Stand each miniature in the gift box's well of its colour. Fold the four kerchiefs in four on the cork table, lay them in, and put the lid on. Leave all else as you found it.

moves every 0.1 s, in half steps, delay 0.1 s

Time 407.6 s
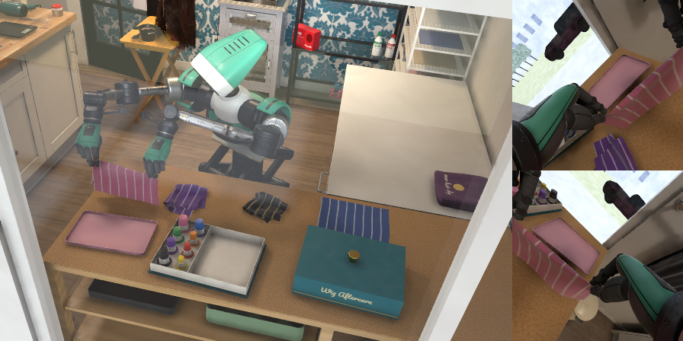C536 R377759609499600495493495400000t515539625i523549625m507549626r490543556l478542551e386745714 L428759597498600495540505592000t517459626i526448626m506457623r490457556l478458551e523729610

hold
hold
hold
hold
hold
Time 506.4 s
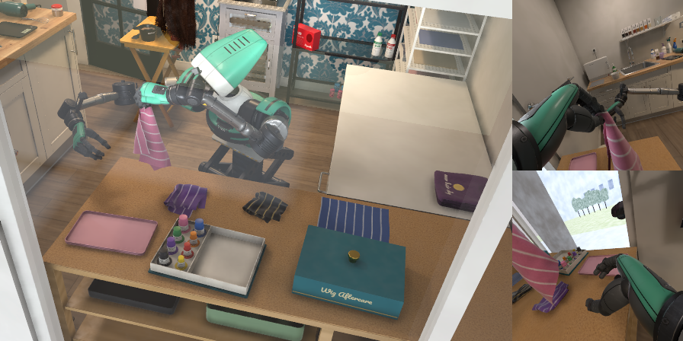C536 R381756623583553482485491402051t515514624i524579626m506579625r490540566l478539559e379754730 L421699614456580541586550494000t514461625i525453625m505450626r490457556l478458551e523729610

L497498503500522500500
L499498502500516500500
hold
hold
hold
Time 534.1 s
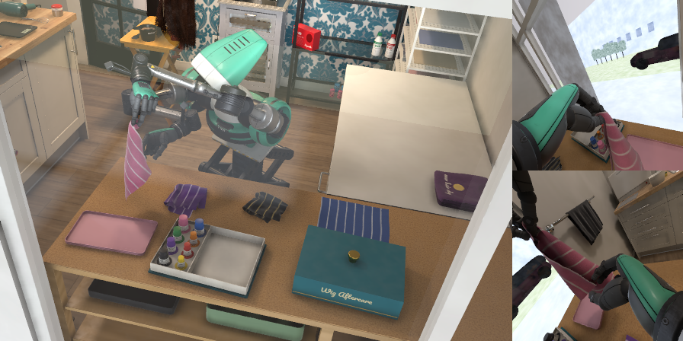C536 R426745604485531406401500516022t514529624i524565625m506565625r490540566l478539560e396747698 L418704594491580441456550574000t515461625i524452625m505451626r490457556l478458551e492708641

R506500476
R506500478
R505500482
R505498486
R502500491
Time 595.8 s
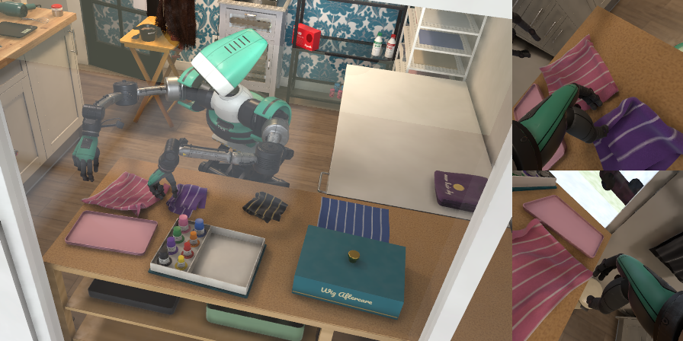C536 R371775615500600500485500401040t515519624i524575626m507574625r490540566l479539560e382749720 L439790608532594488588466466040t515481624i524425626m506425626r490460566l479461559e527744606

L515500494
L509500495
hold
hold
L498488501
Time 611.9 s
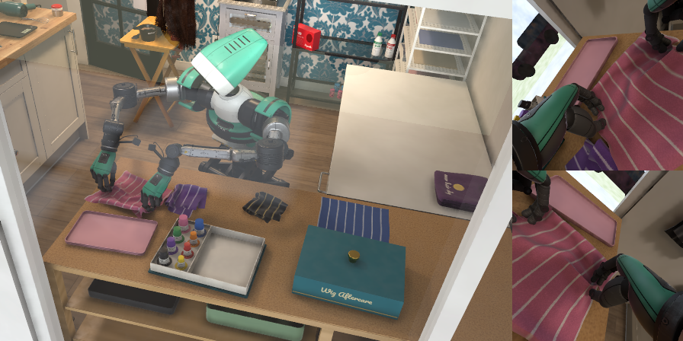C536 R384793619503600503469504405012t515533624i524559625m507561625r491540564l479539558e381754725 L426792595502600503566496575015t515468624i524438625m506439625r491459563l478460557e528740607

L490494493r499500502l500500502
L490496493t500505500m500495500r500500502l500500501
L494498493l500500501
L496500495
hold
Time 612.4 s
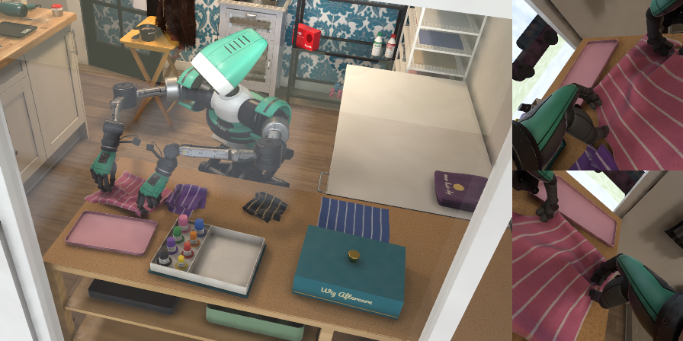C536 R384793618503600503469504405012t515533624i524560625m506560625r491541564l479539558e381754725 L425791594502600503567496574043t515482624i524424626m506424625r490459566l478461559e527740607

L499500498
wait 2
L500500500
hold
L500502500
L500504500
L500506500
hold
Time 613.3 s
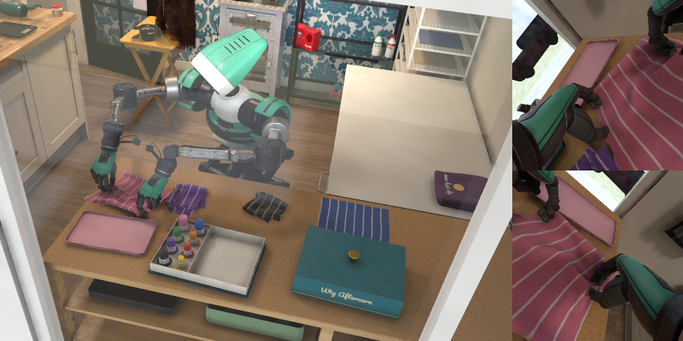C536 R384793619503600503469504405012t515533624i524560625m506560625r491541564l479539558e381754725 L424792593502600503567496574044t515483624i524424626m506424625r490459566l478461560e527741607

hold
L503502503t500498500i500502500m500501500
L503504503t500492500i500508500m500507500
L504504505t500492500i500508500m500509500
L504504505t500495500i500502500m500502500r500500499l500500499
L506504507t499500500i500504499m500501500r500501500l501500500
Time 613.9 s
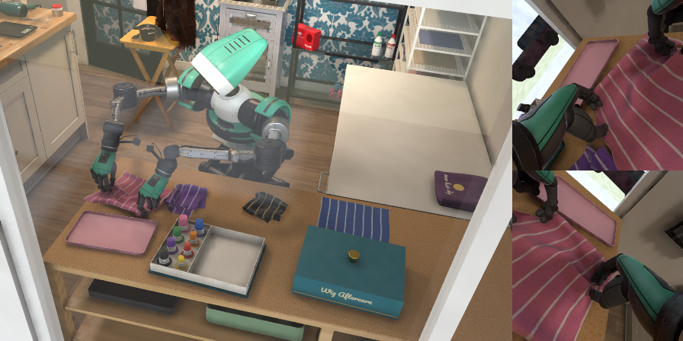C536 R384793619503600503469504405012t515533624i524560625m506560625r491541564l479539558e381754725 L424792593502600503567497575033t515477624i524428626m506429625r490459566l478461560e527741607

L506504507t500497500i500503499m500505500
L504504507t500496500i499502500m500505500r500500501
L504504507m500505500
L505506509i499503500m500501500
Lt500493498i500507499m500503499r500500498l500500498
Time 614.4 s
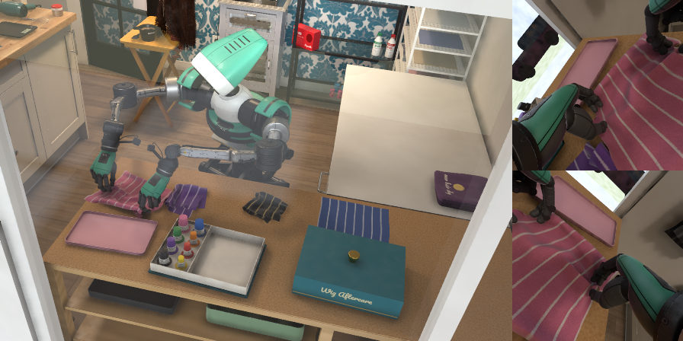C536 R384793619503600503469504405012t515533624i524560625m506560625r491541564l479539558e381754725 L425792594501600503567497575026t515472624i524428626m506433625r490460566l479461560e528741607

L504506505t501488497i500510498m500505498r500500497l500500497
Lm500505498
Li499507499m500504499r500500497l501500497
Lt500495499i499504500m500503500r500500497
Lt499498499l501499498
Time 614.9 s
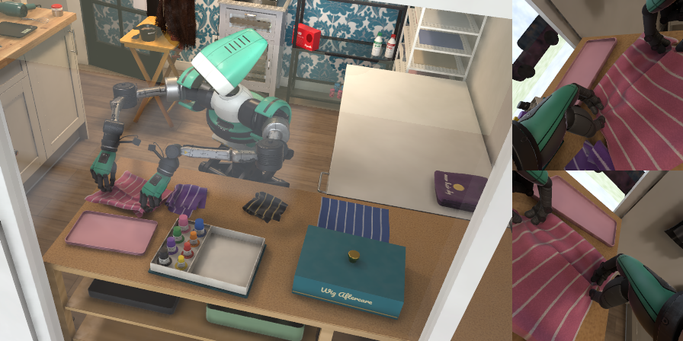C536 R384793619503600503469504405012t515533624i524560625m506560625r491541564l479539558e381754725 L426792595502600503567497575010t516462622i524435624m506438623r490460563l479461557e528741607

Lt499500500r500500497l500500498
Lt499503501l500500498
Lt499504502i500501500m500499501r499499498l500499498
Lt499504502l500499499
Lr499498500l500499501
Lr500499502l500500502
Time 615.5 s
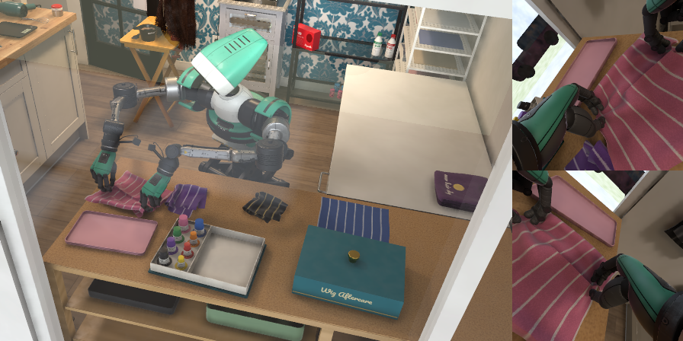C536 R384793619503600503469504405012t515533624i524560625m506561625r491541564l479539558e381754725 L426792595502600503567497575011t516465623i523437625m507439624r490459559l479460553e528741607

Lr500500503l500501502
Lt500501500l500501502
Lr500500502l501501502
Rt500503500i500499500m500499500 L502504501t500499500m500501500r500500502
R502500501t501507499i499497500m500497499r500500499 L503504503t500494498i500503499m500503499r500500501
R503500503t501511497i499494499m500495498r499500497l500500498 L504504505t501490497i500506499m499504499r500499498l500499498
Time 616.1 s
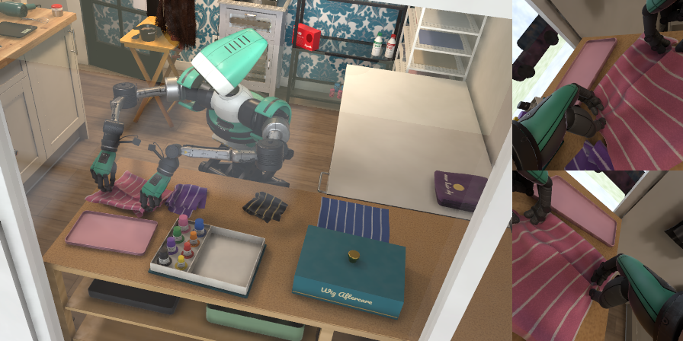C536 R384793619503600503469504405011t515534624i524559625m506560625r491541564l479539558e381754725 L426792595502600503567497574012t516465624i523437625m506440624r490459563l479461557e528741607

Rt501511496i499494498m500494497 L505504505t501491497m499504499r500500497
R501500504i499495498r500500497l501501498 L505502505r500500497l500499498
R501500504r500500497l501501498 L505502505t500496499i499504499m500503499r500500497l500499498
R501500504m499498500l501501498 L504502505l500499498
Rt500505499r500501497l500500498 Lr500499497l500499498
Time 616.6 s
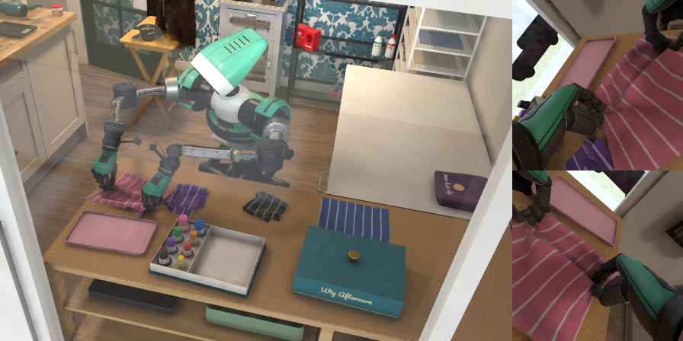C536 R384793619503600503469504405000t516541622i523555624m506556623r490541560l479540555e380754726 L427792596502600503567496575000t517456621i523441624m506444623r490459559l478459553e529741607

R501500502l500500498 Lt500497500i500504499l500499498
Rm500497499r500501497l500500498 Lt500497499m500502500
Rt500506498i500496499l500501498 Lr499499499
Rr500501498 Lt500496499i499504499
Rl500501499 Lm500502499
Rm500497499
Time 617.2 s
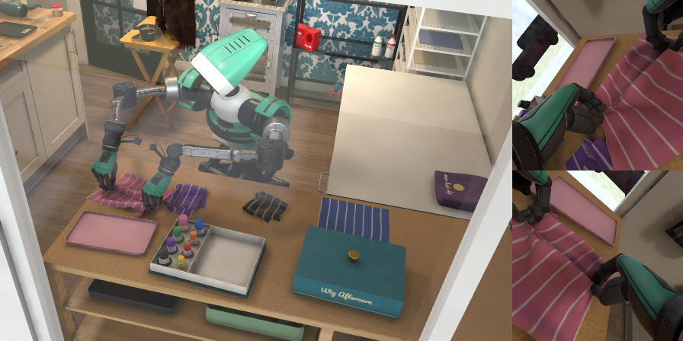C536 R384793620503600503469504405000t516542622i523555624m506555624r490542556l478542551e380754726 L427792596502600503567497575000t517456622i523442625m506445623r489457556l478458551e529741607

Lm500503499
Ri499496499 Li500505498
R500498500t501512496i498493498m500494498 L502502501t500490496i499508498m500505498
R500496500t501513495i498492497m500494497 L502498501t500489495m500506497
R500490500t501513495m500494497 L502494501
R500486500t501514494i499491497m499494497 L501490502t501489496i499508497
R500482500 L501482502m499505498
R501480502 L501478502i499508497m499506498
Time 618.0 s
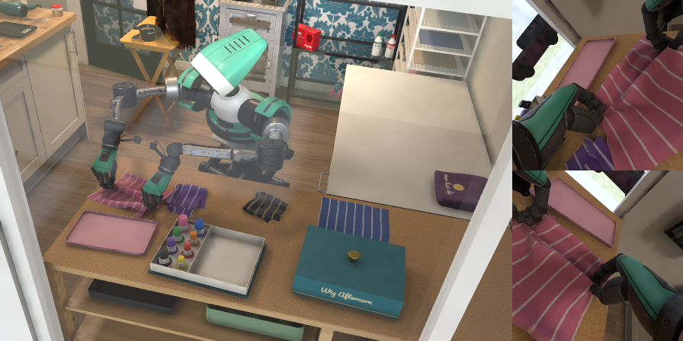C536 R384791620503600503469504405000t516542622i523555625m506553623r490542556l478542551e380754726 L427791597502600503567496574000t516454621i524443625m506447623r489457556l478458551e529740607

R501478502 L500476500t501490495
R500478500r499501500 L500478500t501492496e501486502
R500484500m500494498e500488494 L500484500i498507498m500504498
R502492499 Lt499506504i500502501m501500503r501503510l501503508
R500494500500500500500
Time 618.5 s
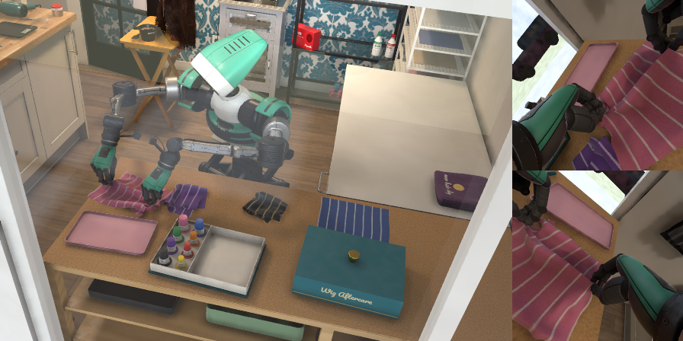C536 R384787620503600503469504405000t516542623i524554625m506553624r490543556l478542551e380752725 L427786597502600503567496575000t516452621i524445625m506449623r490457556l478458551e529738607

Rt501515494i498491497 Lt499504503i500504501r500501508l501502507
Lt499499499i499503499m500501499l500500502
Lt499497499i499504498m500502499r500499498l500499499
Rm500494497 Lt499498499i499504498l500500498
Rt501516494i498491496 Li500502499r500500497l500500498
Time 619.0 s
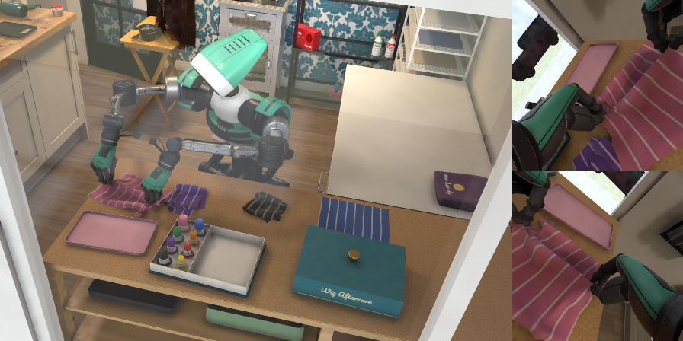C536 R384786620503600503469504405000t516542623i524554625m506552624r490543556l478542551e380751725 L427786597502600503567496574000t516457624i524449626m506450625r490459565l479460559e529738607

Li500501499
hold
Ri498490496 Lt499497499i500500499
Li500500499m499500500
Lt499498499i500499499
Li500499499
Lt499497499i500499499
Li500499499m501500500
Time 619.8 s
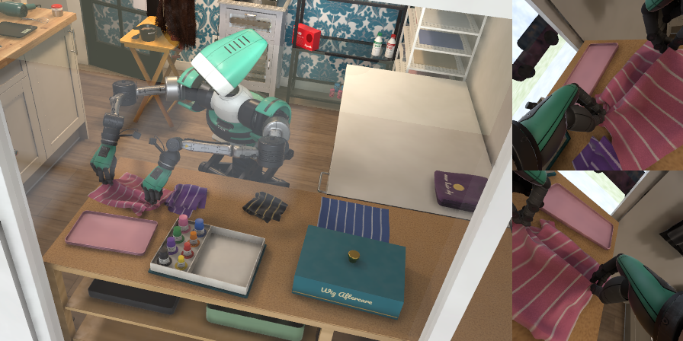C536 R384786620503600503469504405000t517543623i524554625m506553624r490543556l478542551e380751725 L427786597502600503567496574000t516457624i524449626m506451625r490460563l478461557e529738607

Li500499499l501500499
Li500499499
Lt499498499
hold
hold
Lt499497499
hold
Lr500499499
Lm499500500
hold
hold
Ll500499499
Lr500500499
Li501499500
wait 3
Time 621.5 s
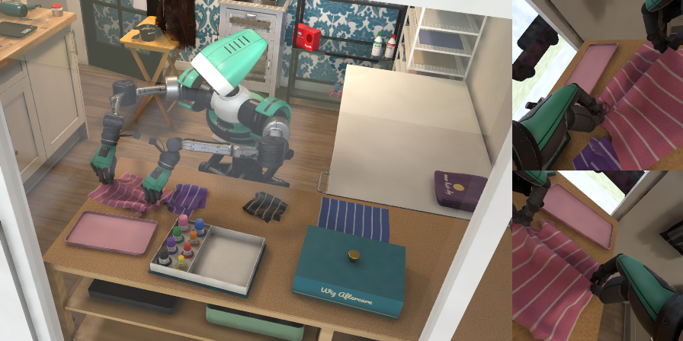C536 R384786620503600503469504405000t517543623i524554625m506553624r490543556l478542551e380751725 L427786596502600503567496574000t515458624i524449626m505451625r490459561l479460555e529738607

Lt499498499i500498500
Li500498500
Li500498500
L500498500t499497499i501499500
Lm501501500
hold
Li500498500
Lt499498499i500498500
Li500498500m500500499
hold
Lt499497499i500498500
Li501498500
Li501496501
L501498504498502501500t499499499i501497500m500498500
L500496508496508501500t498506500i502492500m500492501r500500502l500500502
L499496511495512504500t498513500i501489501m500487501r500500503
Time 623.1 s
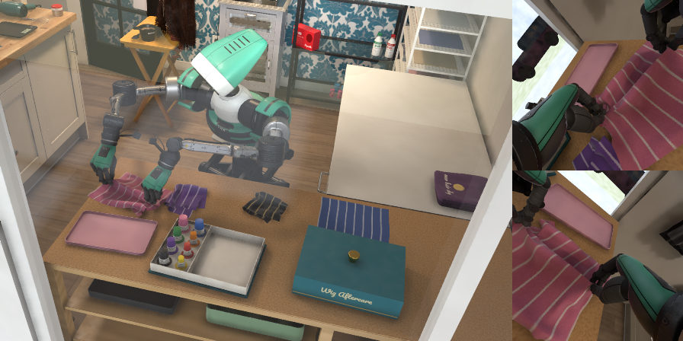C536 R384787620503600503469504405000t517543623i524554625m506553624r490543556l478542551e380751725 L427786597502600503567497574000t516458623i524449626m506450624r490459561l479460555e529738607

L499498513497514503500t498514501i501487500m500487501
L501502512499510502500t500509500i499491499r500500502l500500502
L500502508i499496499m500497500r500500502
L499506502t501501500
L500510500r500501501l500501501
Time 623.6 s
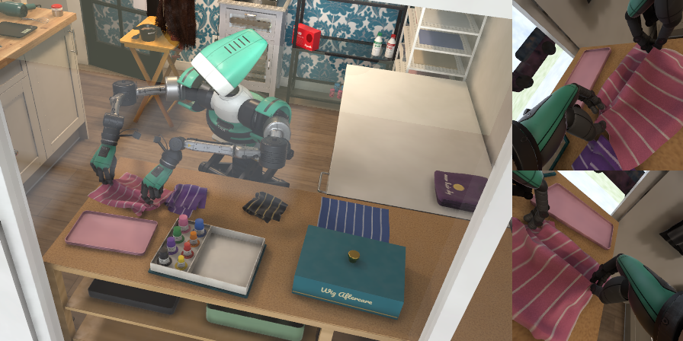C536 R384786620503600503469504405000t517543623i524554625m506553624r490543556l478542551e380751725 L427786599500600500573500568021t514472623i524435626m506436625r490459565l478460558e531738607

L500516500t500499501i500501500
L502518499
L500518500t500499500l501500500
L502514499t501499500i499501500
L501508502
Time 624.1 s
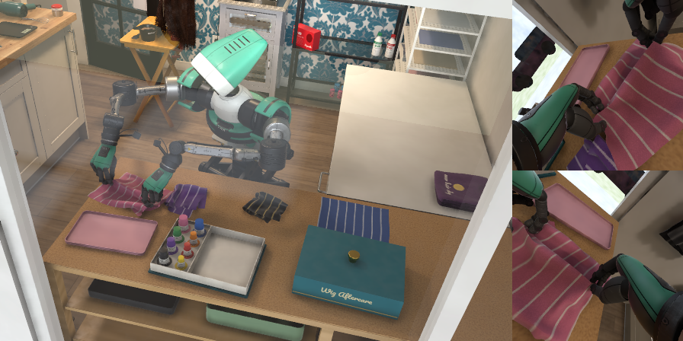C536 R384786620503600503469504405000t517543623i524554625m506553624r490543556l478542551e380751725 L427790599500600500573500568020t514471624i524436626m506436625r490460566l479461559e531740606

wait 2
L500500500
hold
Lt500497500i500504500m500503500
L499500502t500495500i500505500m500505500
L499502504i500506500m500505500
L497502505t500496500i500506500m500505500
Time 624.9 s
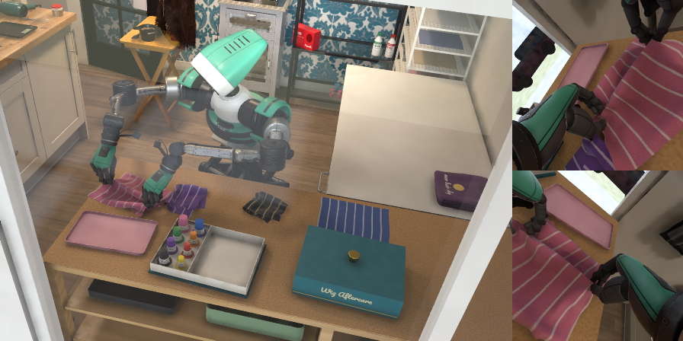C536 R384786620503600503469504405000t517543623i524554625m506553624r490543556l478542551e380751725 L427791599500600500573499568014t515468624i523439626m506438625r490460566l479461559e531741606

L497502505t500496500i500506500m500505500
Lt500496500i500506500m500505500
L501500502t500496500i500506499m500505500
Lt500495500i500507499m500506500
Lt500495500m500506500
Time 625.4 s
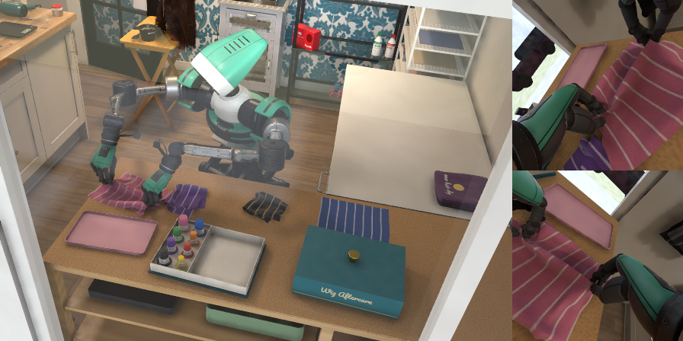C536 R384786620503600503469504405000t517543623i524554625m506553624r490543556l478542551e380751725 L426792600500600500573500568001t515463625i524448626m506446626r490460566l479461559e530741606

Lt500493500m500507499
Lt500493498m500504498
Lt500487496i498506498m499507496r500500498l500500499
Lt501482494i497509497m499510495r500500497l500500497
Lt501482493r500500497
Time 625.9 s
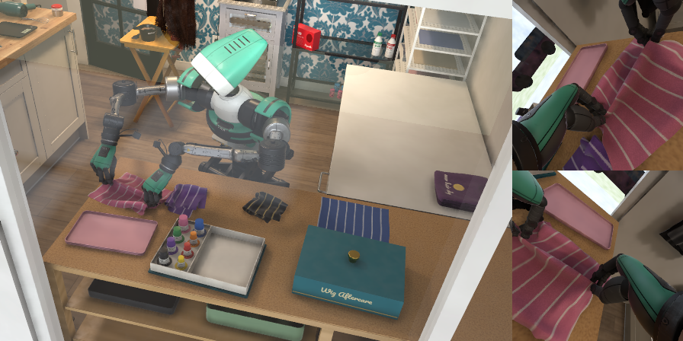C536 R384787620503600503469504405000t517543623i524554625m506553624r490543556l478542551e380751725 L426792600500600500573500568000t515462626i525450626m507448627r490460565l479461559e530741606

Lr500500497l501500497
Lr500500497
Lr500500497l501499498
L501500502m498509495r500500497l500500498
L501496502l500500498
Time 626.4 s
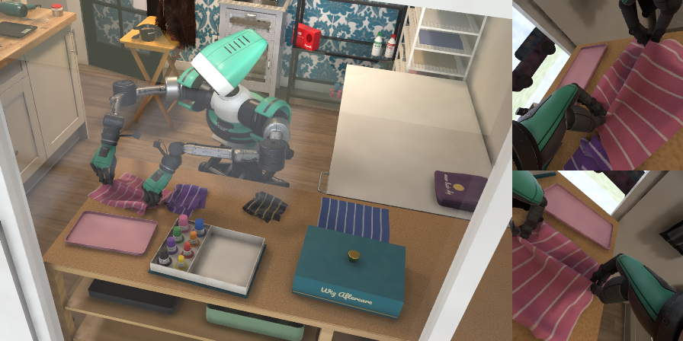C536 R384787620503600503469504405000t517543623i524554625m506553624r490543556l478542551e380751725 L426792600500600500573500568000t516462625i525451625m508449627r490460560l479460554e530741606

R500498500 L501492502r500499497l500500498
R500496500 L500486500l500499498
R500492500 L500480500
R501488502 L500476500r499499499l500499499
R501486502 L500472500l500499499e505482503
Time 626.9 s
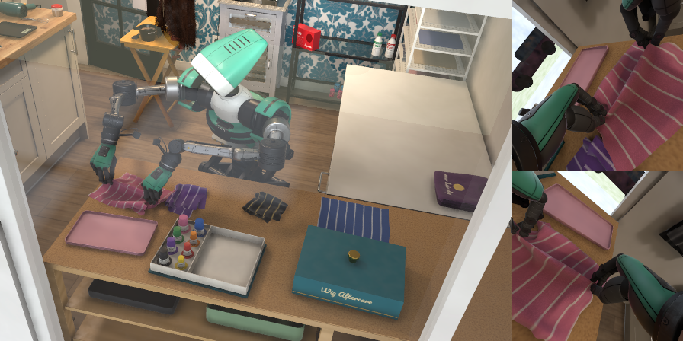C536 R384786620503600503469504405000t517543623i524554625m506553624r490543556l478542551e380751725 L426789600500600500573500568000t515462625i525451625m507449626r491459557l479459552e530740607

R500484500 L500470500r499498499
R500486500 L500470500
R502486499 L501476502
L502484499
R500494500
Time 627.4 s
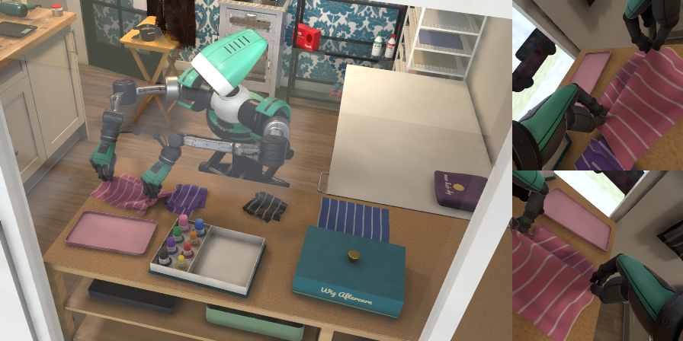C536 R384782620503600503469504405000t517543623i524554625m506553624r490543556l478542551e381750725 L426782600500600500573500568000t515462625i525451625m507449626r490457556l478458551e530737607

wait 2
L501498502
hold
R501496502 L501494502
R501490502501498502500 L500490500500498500500
R501482502499496502500 L499482502500496500500
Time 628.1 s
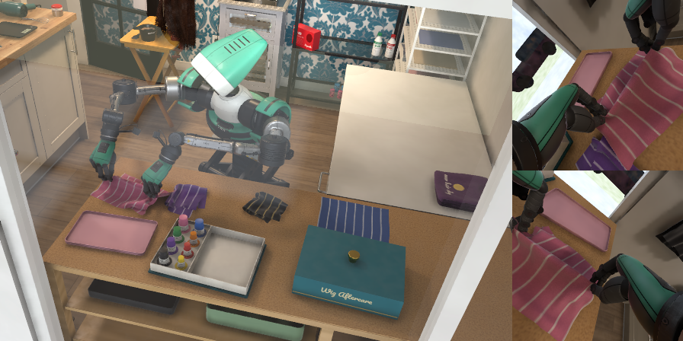C536 R384782620503600503469504405000t517543623i524554625m506553624r490543556l478542551e381750725 L426781600500600500573499568000t515462625i525451625m507449626r490457556l478458551e530736607

R499478502497494503500 L499478504500494500500
R497474503496492501500 L500474506498494501500
R497472505498492501500 L500472506498494501500
R495470505498492501500 L500470508500494500500
R493470506497492503500 L500470508500494500500
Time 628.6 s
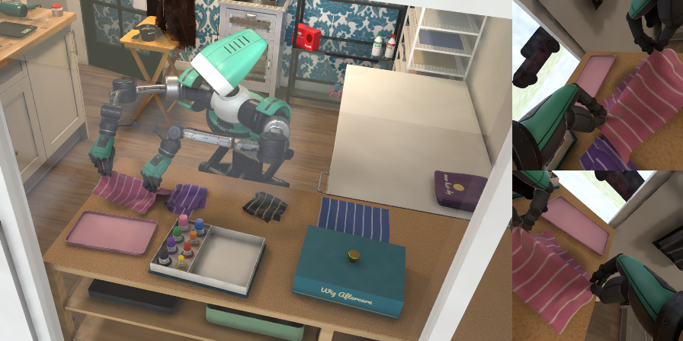C536 R384776620501600502475502403000t517543623i524554625m506553624r490543556l478542551e380748726 L426776601500600500570500572000t515462625i525451625m507449626r490457556l478458551e529734608

R493468506497492503500 L499468511500494500500
R494468508498490501500 L499466513500492500500
R493464510498490501500 L498464515498490501500
R489464511498488501500 L495464520498488501500e484474509
R487462514498488501500 L492462525498488501500e481470514
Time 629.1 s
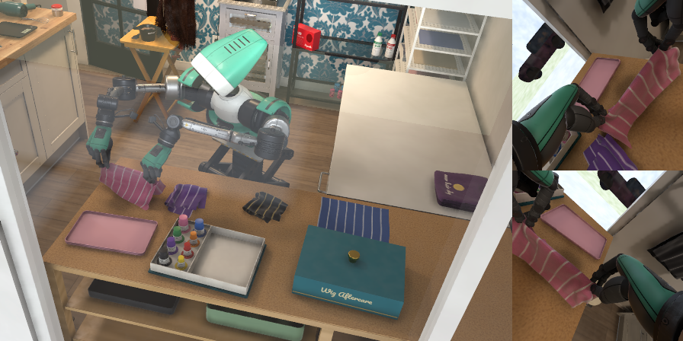C536 R382768622500600499483499401000t517543623i524554625m506553624r490543556l478542551e380747727 L426768604500600499564501577000t515462625i525451625m507449626r490457556l478458551e527731609

R485460514498488501500 L492460529498488501500
R484462517497488503500 L493462529498490499500
R483462515496488501500 L492462529498490499500
R485466514498490501500 L493466527498492501500
R489474511500492500500 L494472522498494501500
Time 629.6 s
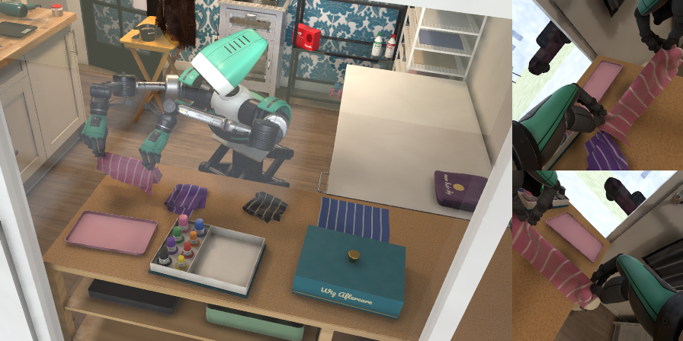C536 R378759625499600497494497400000t517543623i524554625m506553624r490543556l478542551e380744729 L424758611500600498557502582000t515462625i525451625m507449626r490457556l478458551e522724612

R494482508 L497484513498496501500
L500492506
hold
hold
R501500502 L500498500
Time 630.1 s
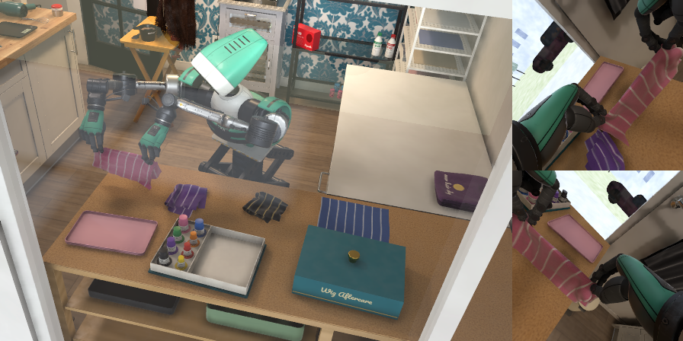C536 R377756627499600497496497400000t517543623i524554625m506553624r490543556l478542551e380743729 L423756613499600497554503584000t515462625i525451625m507449626r490457556l478458551e520722614

hold
hold
hold
hold
hold
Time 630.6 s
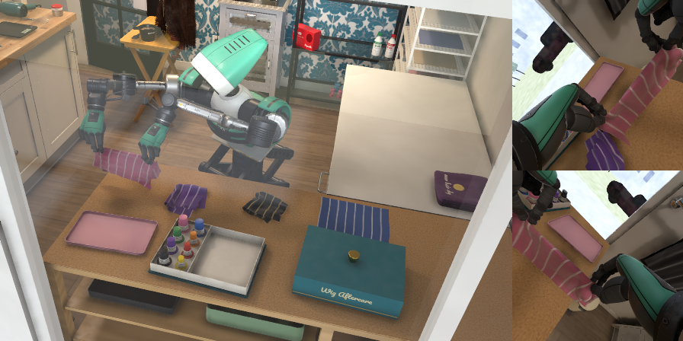C536 R377756627499600497496497400000t517543623i524554625m506553624r490543556l478542551e380743730 L423755613499600497555503584000t515462625i525451625m507449626r490457556l478458551e520722614

hold
hold
hold
hold
hold
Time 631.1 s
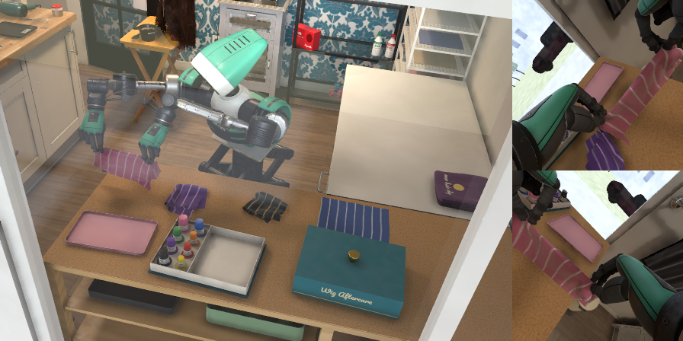C536 R377756627499600497496497400000t517543623i524554625m506553624r490543556l478542551e380743729 L423755613499600497555503584000t515462625i525451625m507449626r490457556l478458551e520722614

hold
hold
hold
hold
hold
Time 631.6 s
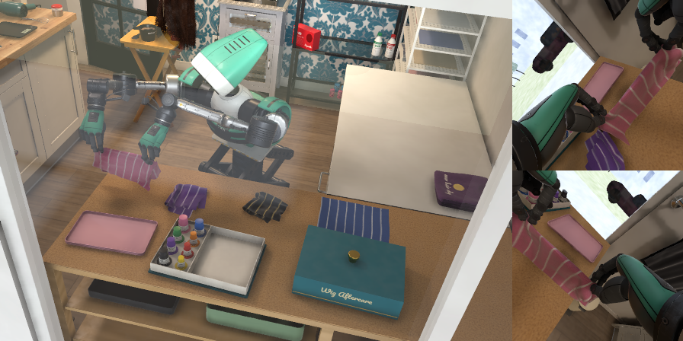C536 R377756627499600497496497400000t517543623i524554625m506553624r490543556l478542551e380743729 L423755613499600497555503584000t515462625i525451625m507449626r490457556l478458551e520722614

hold
hold
R499500490500498500500 L500502494
R499502480e505492482 L500504485500498500500
R498508471500496500500 L501508481500496500500
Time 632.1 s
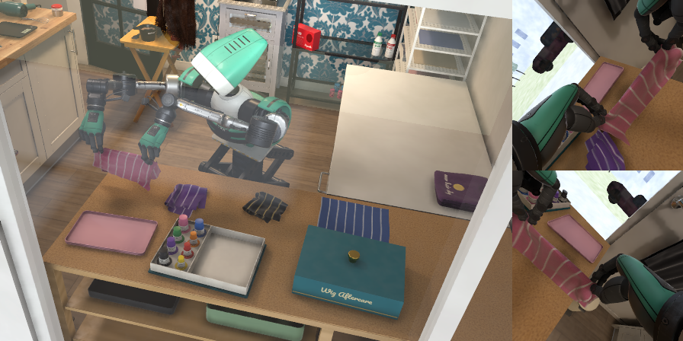C536 R377756626499600497497497400000t517543623i524554625m506553624r490543556l478542551e380743729 L423756613499600496555503584000t515462625i525451625m507449626r490457556l478458551e520722614

R497510474498496501500 L503510481500494500500
R497514480498496501500 L503514487500494500500
R499516488500496500500 L502516491
R501520498500496500500 L502522499500498500500
R502524506498498501500 L502524506498498501500
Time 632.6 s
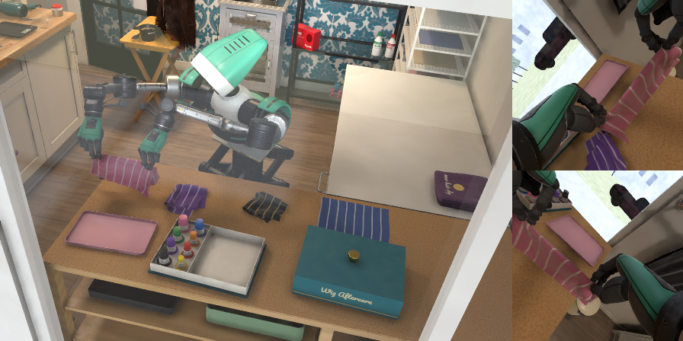C536 R376759621500600497500497400000t517543623i524554625m506553624r490543556l478542551e381743724 L423759609499600497551503586000t515462625i525451625m507449626r490457556l478458551e520724613

R499528513 L502530514e500500500
R501530518498500501500 L503530520498500501500e502500499
R502528522498500501500 L504526524498500501500
R503524526498500501500 L503522526498500501500
R503516534496500501500 L501516533496500501500
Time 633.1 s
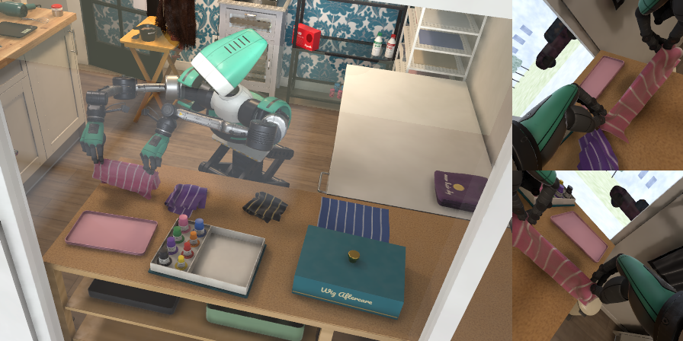C536 R376767624499600495501495400000t517543623i524554625m506553624r490543556l478542551e379747729 L424766613499600495551505586000t515462625i525451625m507449626r490457556l478458551e520725613

R501514541496500501500 L501514539
R500510546 L500510546496500499500
R500506546498500501500 L500508546
R499504540498500501500 L499504540498500501500
R499502534 L499502534
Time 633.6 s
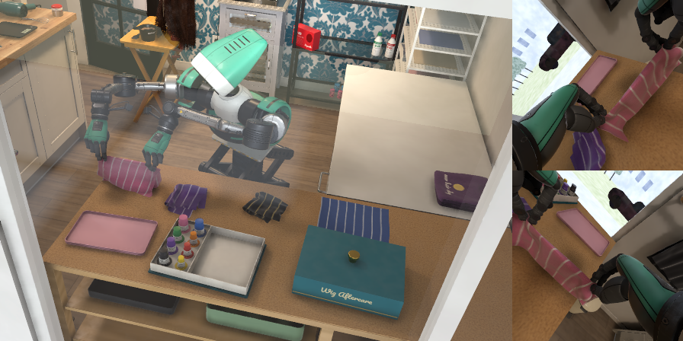C536 R376770634498600492501492400000t517543623i524554625m506553624r490543556l478542551e377751741 L423769623499600492551508586000t515462625i525451625m507449626r490457556l478458551e517725614

R499502519 L501500518
R500500508
hold
L500498500
hold
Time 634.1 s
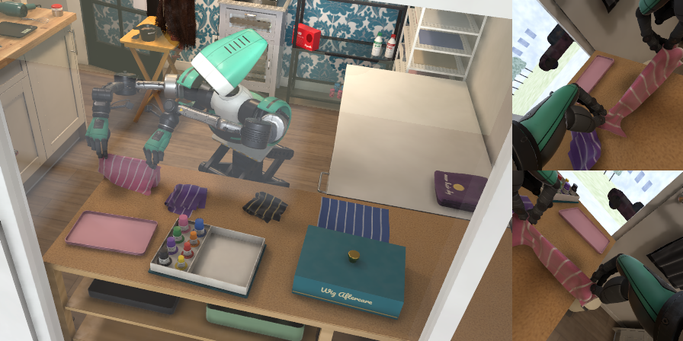C536 R376770638498600492501492400000t517543623i524554625m506553624r490543556l478542551e377751746 L423770626498600492550508586000t515462625i525451625m507449626r490457556l478458551e515724614

hold
hold
hold
hold
hold
L500500500498500501500
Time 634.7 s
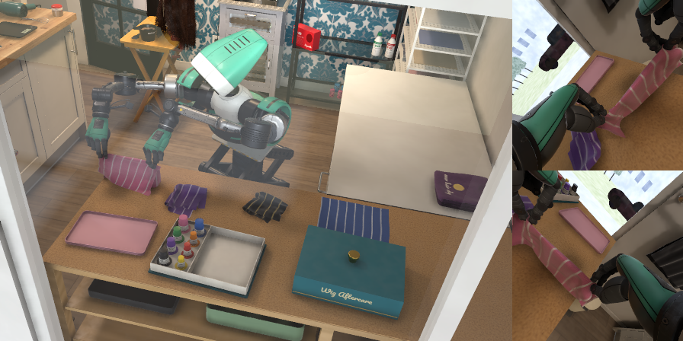C536 R376770638498600492501492400000t517543623i524554625m506553624r490543556l478542551e377751746 L423769626498600492550508586000t515462625i525451625m507449626r490457556l478458551e515724614

hold
R499500504498500501500 L499500504
R497504511 L499502511
R493508521 L495508520
R491512527498500501500 L493514527498500501500
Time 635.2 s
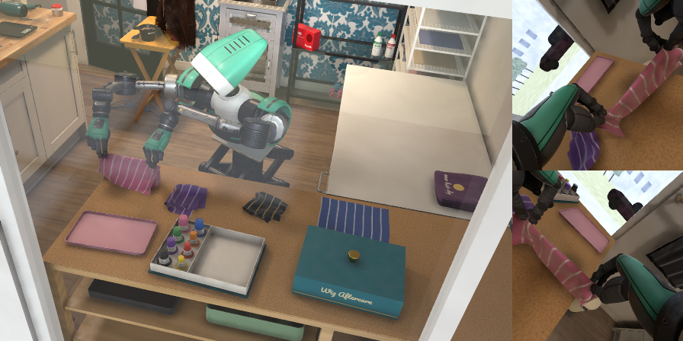C536 R376771639498600491501491400000t517543623i524554625m506553624r490543556l478542551e377751747 L423770627498600491550509586000t515462625i525451625m507449626r490457556l478458551e515724614

R492516531 L494518531
R495520533498500499500 L496520532498500499500e480496510
R496522532498500499500 L497522534498500499500e478498510
R497524534496500501500e506500544 L499524534496500501500e480498510
R499528534 L499528534496500501500
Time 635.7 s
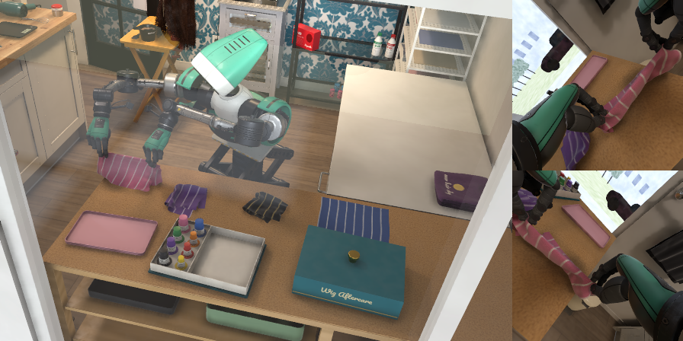C536 R374775646498599489501489401000t517543623i524554625m506553624r490543556l478542551e378753756 L421775635498599489551510586000t515462625i525451625m507449626r490457556l478458551e510724617

R501524533496500501500 L501526533496500501500
R505530532496500501500 L503530532496500501500
R506530529 L506530529
R509528526498498501500 L509528526498500501500
R513526525 L513526525498500501500
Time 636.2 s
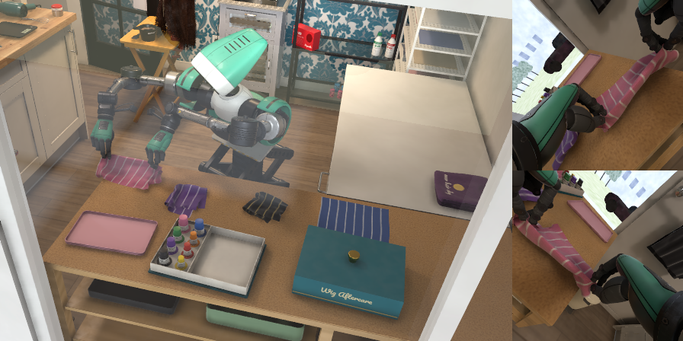C536 R375783654496599486501486401000t517543623i524554625m506553624r490543556l478542551e380754767 L422782643497599486550513585000t515462625i525451625m507449626r490457556l478458551e505725618

R515524523498500499500 L515524523
R514522521 L514522521498500499500
R514520519498500501500 L513520517498500499500
R511516518498500501500 L513516517
R511514516498500501500 L511514516498500501500e493494506
